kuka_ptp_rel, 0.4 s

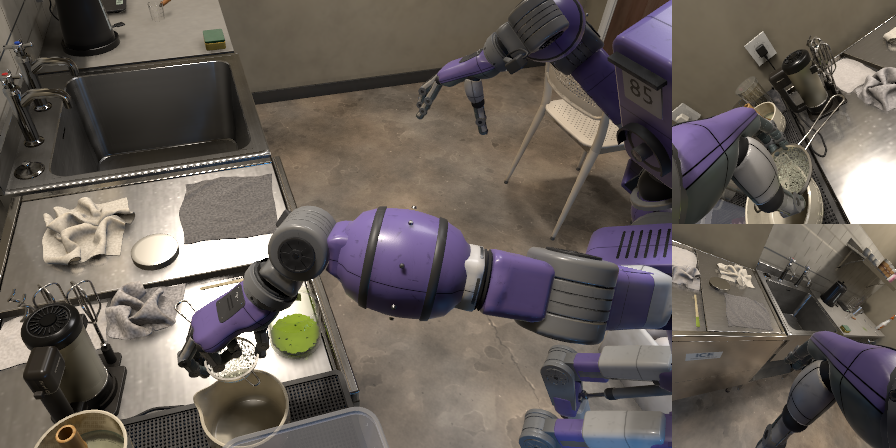R joints 156 13 -71 91 -96 108 -105, 484 36 263, 0 0 -100, 100 0 0, 96, tips 15 -12 123, 21 106 124, 4 106 125, -13 107 122. L joints 7 130 15 57 109 -62 35, 566 595 171, 0 0 -100, -68 -73 0, 59, tips 15 -9 124, 24 -83 126, 6 -83 125, -10 -43 56. Torso joints 281. Camera 232 894 787, 37 -65 -67, -87 -50 0

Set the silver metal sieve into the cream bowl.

R: PTP_REL {A1 -0.05, A2 0.04, A3 -0.02, A4 -0.03, A5 -0.03, A6 -0.04, A7 -0.07}
L: PTP_REL {A1 7.90, A2 -3.53, A3 -5.75, A4 4.70, A5 -4.79, A6 -2.15, A7 5.48}
L: GRIP(44.2)
